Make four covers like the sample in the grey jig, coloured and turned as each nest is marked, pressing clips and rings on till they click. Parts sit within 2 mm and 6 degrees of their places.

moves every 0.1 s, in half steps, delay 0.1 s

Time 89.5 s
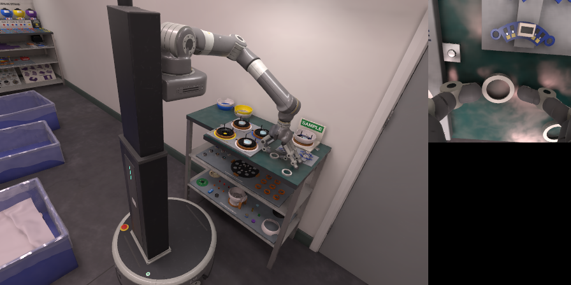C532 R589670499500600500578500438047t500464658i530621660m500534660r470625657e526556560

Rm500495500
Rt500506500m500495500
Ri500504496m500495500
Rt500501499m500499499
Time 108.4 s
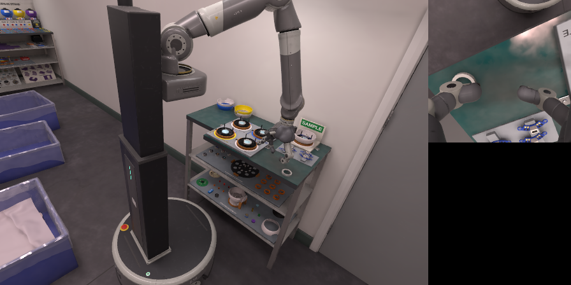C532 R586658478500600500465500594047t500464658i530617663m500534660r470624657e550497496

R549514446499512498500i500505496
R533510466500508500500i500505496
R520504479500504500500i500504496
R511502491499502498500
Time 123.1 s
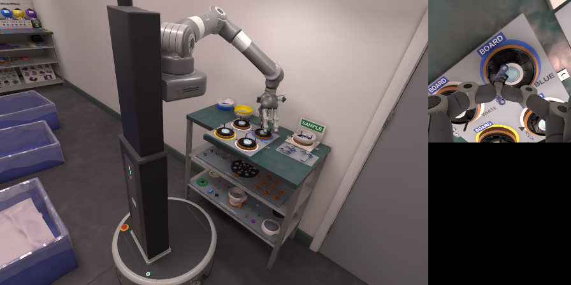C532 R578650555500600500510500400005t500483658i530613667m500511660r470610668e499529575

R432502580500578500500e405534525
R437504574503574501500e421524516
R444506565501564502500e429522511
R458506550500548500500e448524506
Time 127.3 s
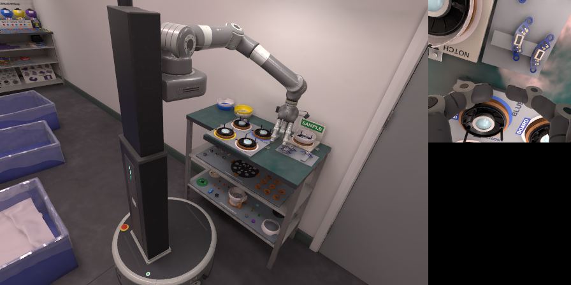C532 R605656528500600500459500409016t500479658i530623659m500518660r470625657e523544563

R540506454500494500500
R524504474499496498500
R510504489
hold
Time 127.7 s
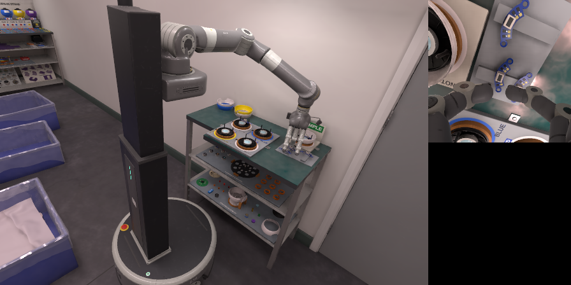C532 R615658517499600500464500407016t500479658i530623659m500518660r470625657e533548554

hold
hold
R498516501
R498530501
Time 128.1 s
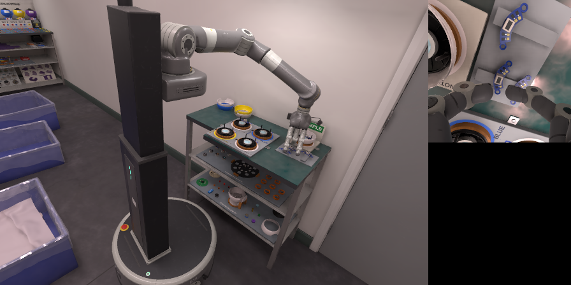C532 R615658517500600500464500407016t500479658i530623659m500518660r470625657e533548554

R497534499
R500528500502500499500
R500518500
R500510500
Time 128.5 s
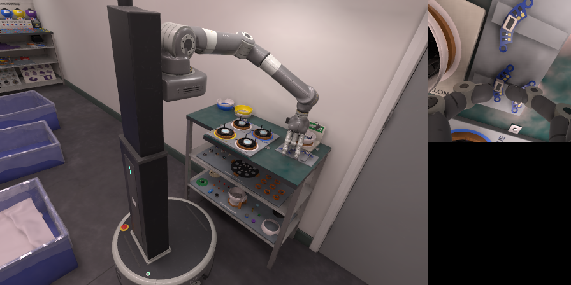C532 R615665517500600501463501407016t500479658i530622659m500518660r470625657e534552552

hold
hold
R499500498
hold
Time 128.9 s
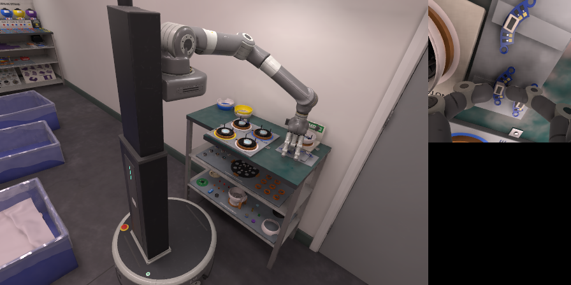C532 R615666517500600500464501407016t500479658i530622659m500518660r470625657e534552552

Rt500504500i500502498m500496500
Rt500505500m500495500
Rt500505500m500495500
Rt500504500m500495500
Rt500504500m500495500
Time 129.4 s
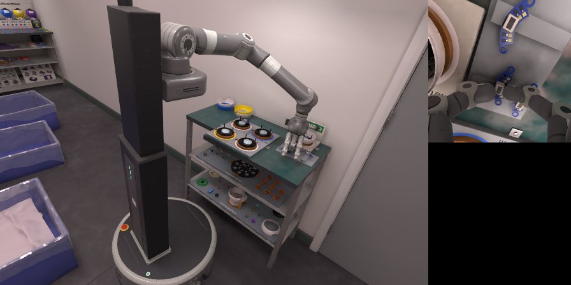C532 R615666517500600500464501407008t500483658i530622660m500514660r470625657e534552552

Rt500500499m500498498r500499501
R498500501i500499500m500497497r500496503
R497492502i500498502r500495505
R492480502500502500500t500502499i500498502m500497499r500494505
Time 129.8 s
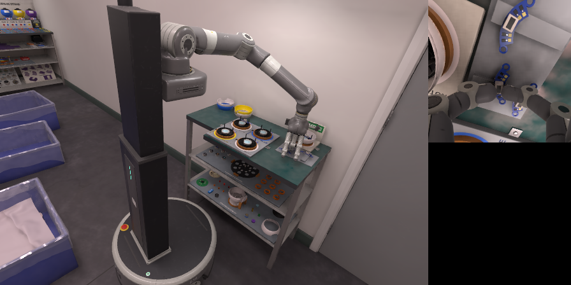C532 R615666517500600501464501407005t500484658i530620661m500512659r470623658e534552553

R476474503500506500500m500498500r500493506
R454474505500508500500t500503499i500499500e465482535
R428476509498512501500r500497502e448476546
R407478513498518501500i500498501m500497499r500501499
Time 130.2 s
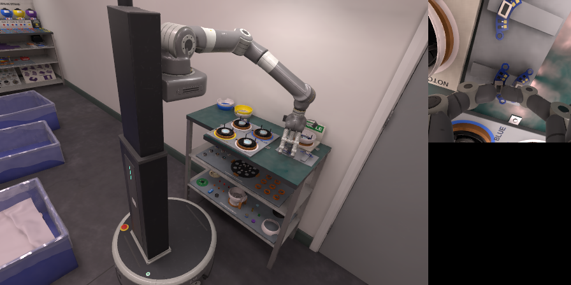C532 R609661517501600501460501408005t500484658i530617663m500512660r470616665e530548557

R395478516500520500500i500494504
R385484515499522503500
R386480516499522503500e416472547
R387482515499520503500e416478542
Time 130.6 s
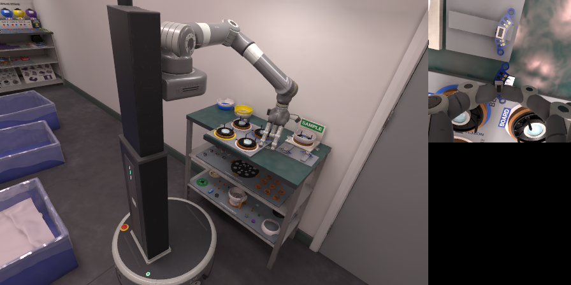C532 R586656520501600500447501415004t500484658i530612667m500512660r470613667e514540569

R401484514499518503500
R422488510499514503500
R445496506499510503500
R468498506501506502500
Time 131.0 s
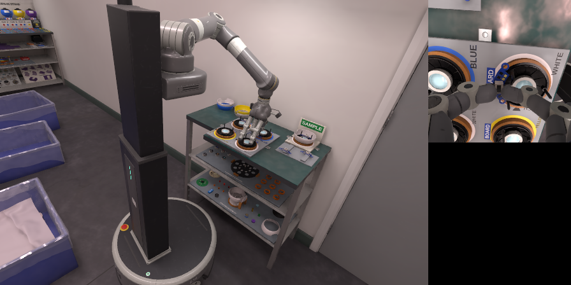C532 R565653523501600500436500423004t500484658i530611668m500512660r470613666e497535577

R485500502
hold
hold
hold
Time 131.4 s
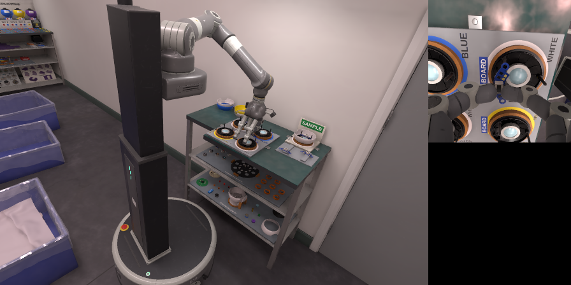C532 R560653524500600500434500425004t500484658i530611668m500512660r470613666e494534578

R501502502495502503500
R503506501493502504500
R503516501495500503500
R499524498
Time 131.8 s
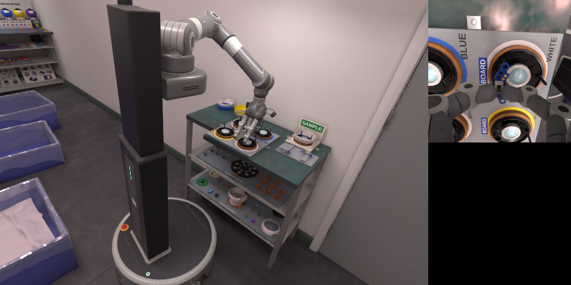C532 R561653524498600498433497426004t500484658i530611668m500512660r470613666e493535578

R499526498
R500526500
R500520500
R500514500
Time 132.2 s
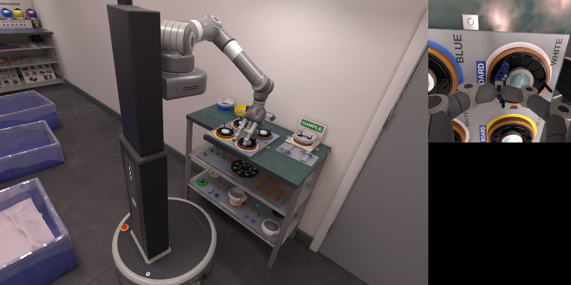C532 R561659524498600497433496426004t500484658i530611668m500512660r470613666e494539578

hold
hold
hold
Rt500501499m500498499r500502499
Rt500499500m500499500r500501500
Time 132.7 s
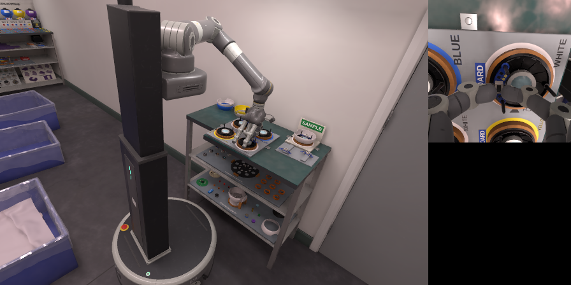C532 R561661524498600496433496426004t500484658i530610668m500512660r470613666e494541578

R500498500500502500500t500498500m500502500
R500496500t500497500m500503500
R503488498t500495500i500504497m500507500r500503498
R510478496500498500500t500497500i500509494r500507494
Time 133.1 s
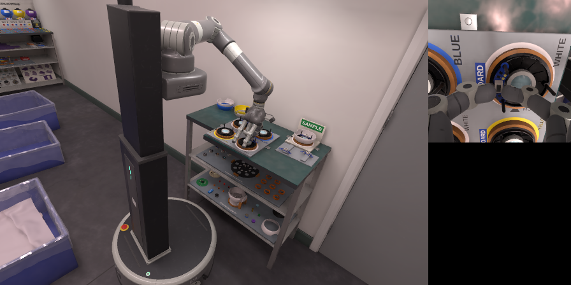C532 R561660524498600497433496426007t500483658i530610668m500513660r470613667e494540578

R531468490t500498500i500511492
R555466483502500499500i500509493m500501500r500508493
R581478476e566496474
R600492471503500501500i500503497r500504496e581518464
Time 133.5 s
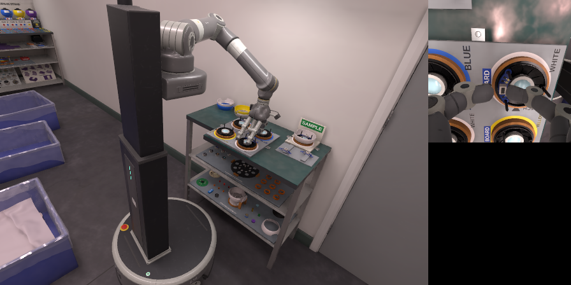C532 R570653521498600497433497426015t500480658i530622659m500519660r470621660e504536574

R609506468503500498500i500502498r500502498
R611514467
R603518469503500498500
R589518473
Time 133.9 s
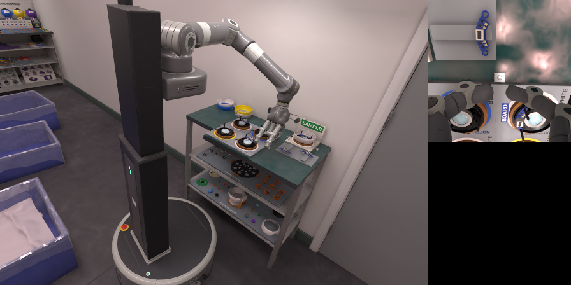C532 R591654515498600499433498426016t500479658i530624657m500519660r470624657e519541566

R566516481502500496500
R538510489
R516504495
hold
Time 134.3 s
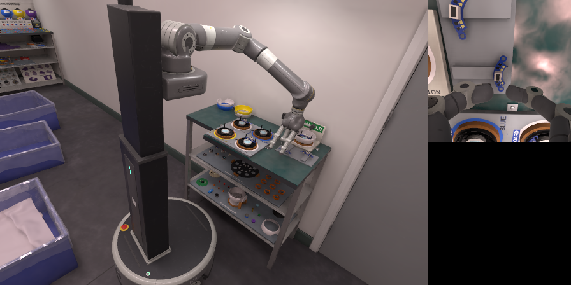C532 R606658511499600500433499426016t500479658i530624657m500519660r470624657e530545557

hold
hold
R498516501
R498532501499502498500
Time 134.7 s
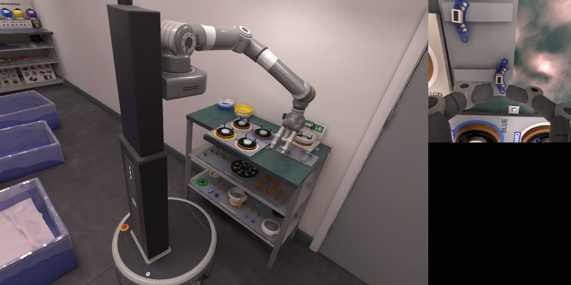C532 R606658511500600500433500426016t500479658i530624657m500519660r470624657e530546556

R500534500
R500526500e498526501
R500518500e498518501
R498510501
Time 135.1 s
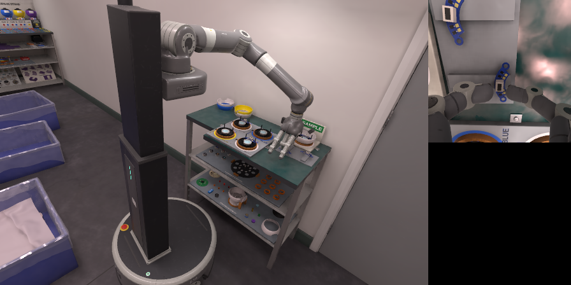C532 R606665511500600500432500426016t500479658i530624657m500519660r470624657e530552556

R501504502
hold
hold
hold
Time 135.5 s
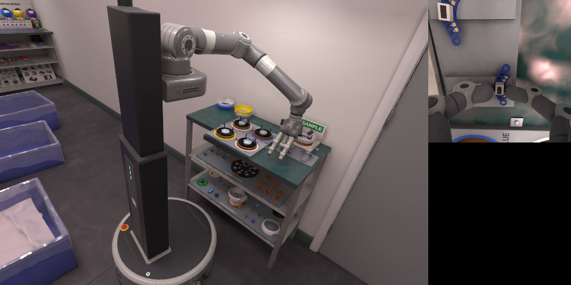C532 R606666511501600500433500426016t500479658i530624657m500519660r470624657e530552556

Rt500505500m500495500
hold
Rm500495500
Rt500504500m500495500
Rt500501500m500495500
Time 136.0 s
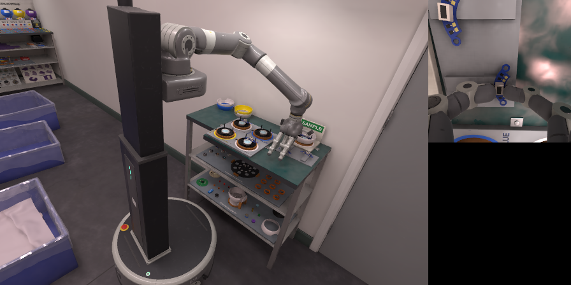C532 R606666511501600500432500426007t500484658i530624657m500514661r470624657e530552556

Rt500500499i500499501m500497498r500499501
R498494501i500494505r500495504
R497486502i500493506r500494505
R484476508t500502499i500492506m500498499r500493505
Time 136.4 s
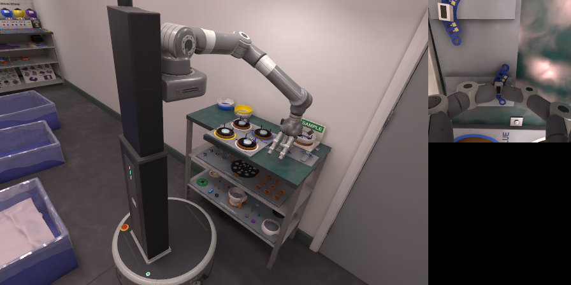C532 R606665511501600500432500426005t500483658i530623658m500512660r470623658e530551556

R466468517i500493505r500494505
R442466528i500494504r500495504
R420466542i500496503r500496503e432464554
R406468549501498502500i500497502r500495503
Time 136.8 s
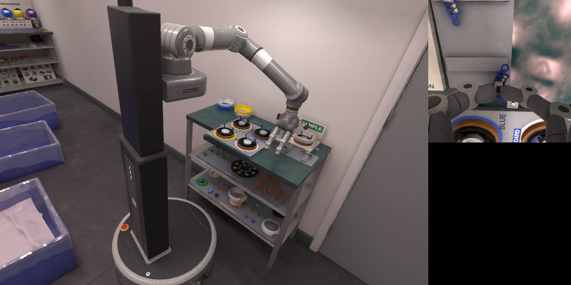C532 R599659515501600500432501426005t500483658i530614665m500512660r470615664e524545562

R399470553
R396476552e403468548
R394482553499498503500
R394490553
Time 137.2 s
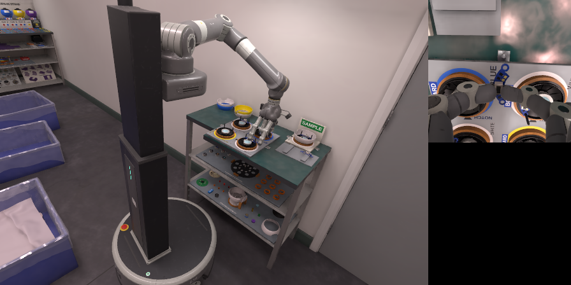C532 R577653526501600501433501426005t500484658i530611667m500512660r470611667e504536574

R397496554
R398500551499498503500
R396502552e386488516
R403504548
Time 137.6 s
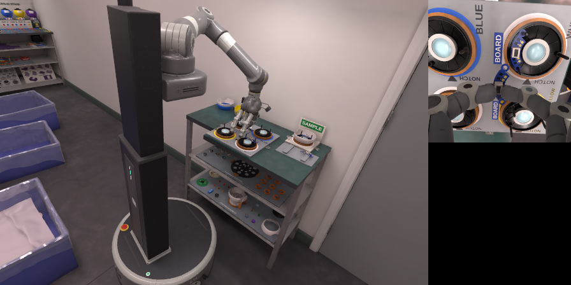C532 R553651538500600500434501425005t500484658i530611667m500512660r470610667e480530580

R416504542
R436504533501498502500
R457506522
R480504513
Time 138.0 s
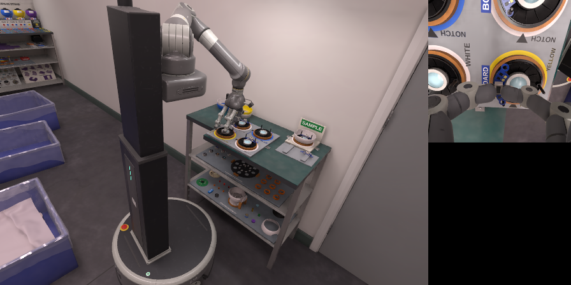C532 R535652547500600500435500424005t500484658i530611667m500512660r470610667e459529581

R493502504
hold
hold
R502504499
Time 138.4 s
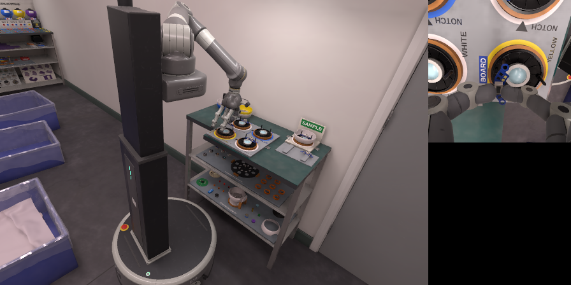C532 R532652549500600500435500424005t500484658i530611667m500512660r470610667e456528581

R502508499497502499500
R502516499
R500522500
R500528500
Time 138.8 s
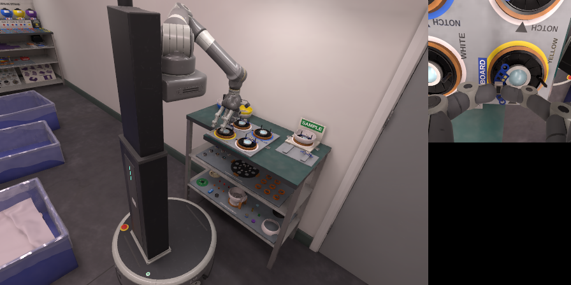C532 R532654548500600499434499425005t500484658i530611667m500512660r470610667e456530581

R500528500
R500522500
R500512500
R500506500
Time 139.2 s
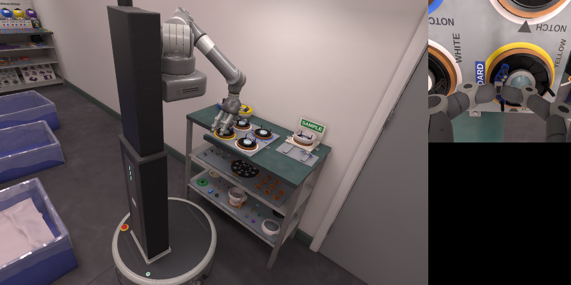C532 R532660549500600499434499425005t500484658i530611667m500512660r470610667e457535582

hold
hold
Rm500499500
Rt500501500
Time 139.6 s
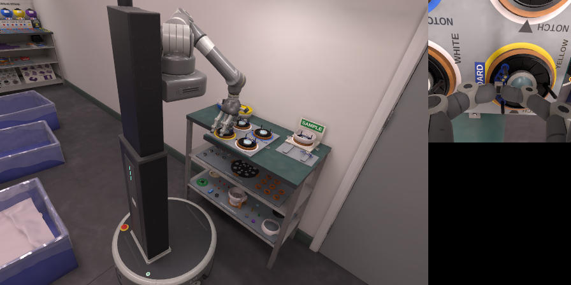C532 R532661549500600499434500425005t500484658i530611667m500512660r470610667e458535582

R502498499500498500500t500499500m500501500
R502496499t500497500m500502500e496504500
R503486498502498499500t500496500m500504500
R510474496502494499500i500507495m500506500r500507496
R529464489500480500500i500510493r500509494
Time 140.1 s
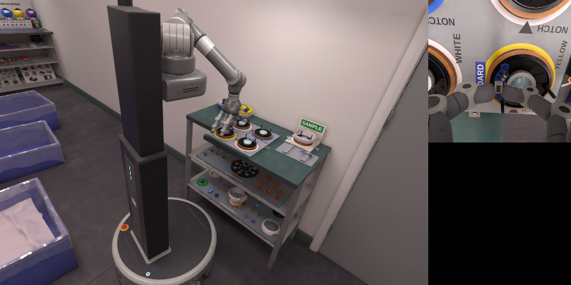C532 R532660548500600500435500424009t500481658i530611667m500514660r470610667e457535582

R548462480498464501500i500510492r500510492
R575468470500442500500i500507494r500507494
R594478461500426500500i500505496r500505496
R606488458500420500500r500503498e612494487
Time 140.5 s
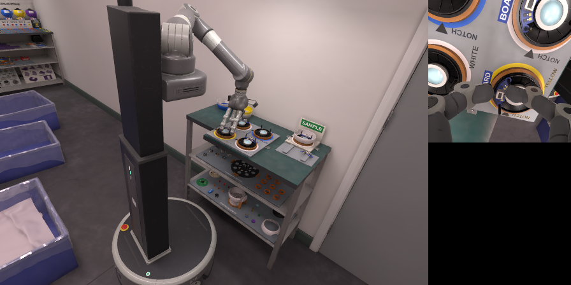C532 R543652544501600500459500409015t500480658i530621660m500518660r470621660e468529581

R608494457500418500500e614500479
R608498455500416500500e618498470
R608500455502416499500e615498462
R608504455502418499500
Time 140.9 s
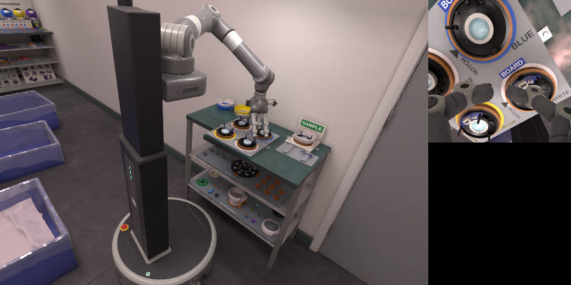C532 R570650534500600500529500404015t500480658i530625657m500518660r470624657e501528574

R608508457499416498500r500500499
R608508457499416498500
R608508457502418499500r500501498e592512439
R608510457502416499500r500503497e591514430
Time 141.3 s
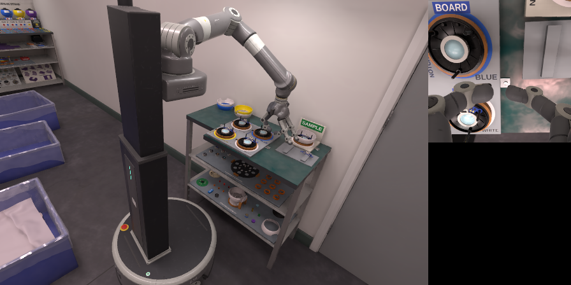C532 R591652525499600500576501435015t500480658i530624657m500518660r470621660e519528565

R606512458499416498500r500503497e586518426
R609510459501418497500e580520420
R606514458502418499500r500503497e574528414
R598516461501424497500r500503497e565536418
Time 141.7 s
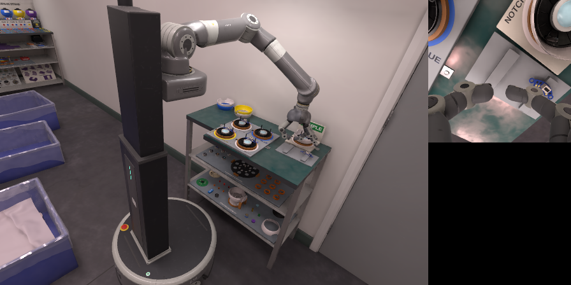C532 R618654514499600500600501502015t500480658i530624657m500518660r470619662e543535542

R583516468501436497500r500506495e551538426
R557512479501456497500
R533508489501474497500r500507493
R515504498501488497500r500503497
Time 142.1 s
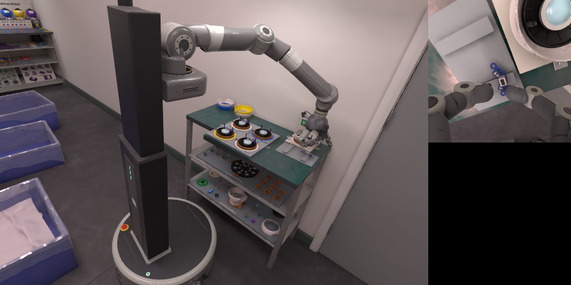C532 R633657508499600500591501541015t500480658i530624657m500518660r470622660e550541531

Rr500502498
R498500501500500500500
R498500501r500504496
hold
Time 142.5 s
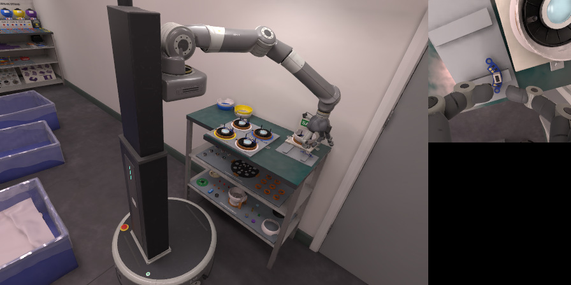C532 R635658507499600500589501546015t500480658i530624657m500518660r470622659e551542529

R498502501
R498516501r500503497
R497530502499502498500
R497532502
R498526501r500503497
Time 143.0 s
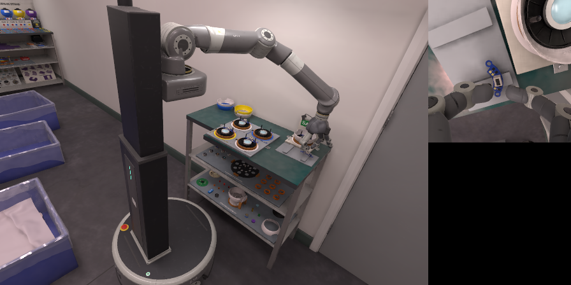C532 R635661507499600500589501546015t500480658i530624657m500518660r470621660e551544529

R497520499
R499512498
Rr500503497
R500500500
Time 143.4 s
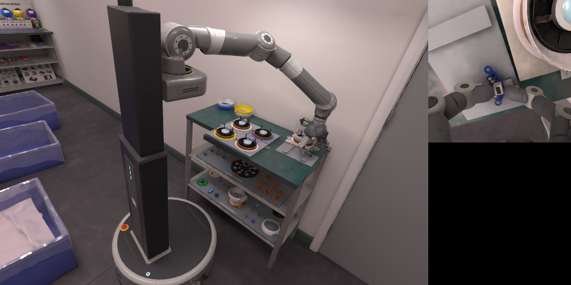C532 R634666507500600500589500546015t500480658i530624657m500518660r470620661e552547528

R500500500r500503497
Rr500503497
Rt500504500m500496500r500506495
Rt500505500m500495500
hold
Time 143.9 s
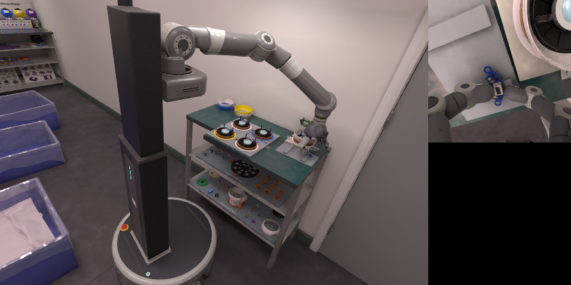C532 R634666508500600500589500546012t500481658i530624657m500517660r470620661e552547528

Rt500504500m500495500
Rt500501500m500499500
Rt500500499i500498502m500498498r500499501
R500500500i500495504r500496503
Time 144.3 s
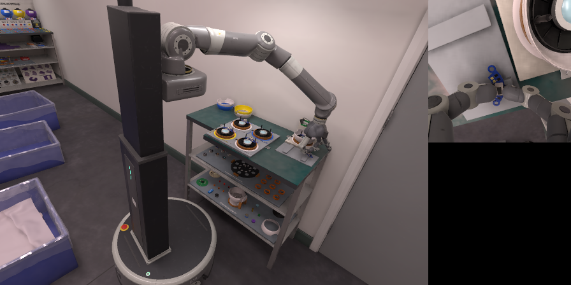C532 R634666508500600500589500546006t500484658i530624657m500514660r470624657e552547528

R500490500t500501499i500495505m500497499r500495504
R500476500i500495504r500495504
R500456500i500494505r500493505
R498444501m500498499r500493505e492462514
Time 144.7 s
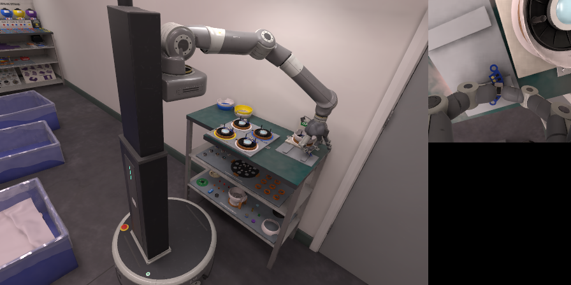C532 R634661507500600500589500546005t500484657i530618663m500512660r470618663e551543529

R490444511500498500500i500496503r500494504e487462525
R477454524500494500500i500499500r500496503
R460466541500490500500t500502499
R441476560500486500500i500498501
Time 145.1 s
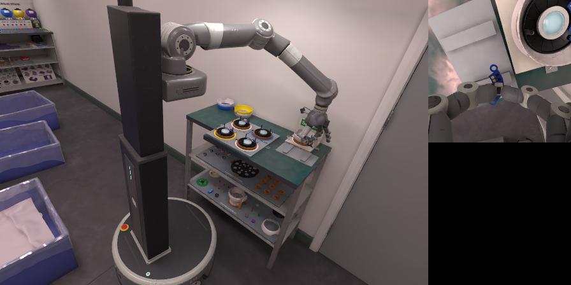C532 R631651511501600500588499548005t500484658i530614666m500512659r470612667e548535534

R428488575498484501500i500497502
R419496583498482501500e440464567
R418500584498482501500e437470565
R418504584499482503500e438470555
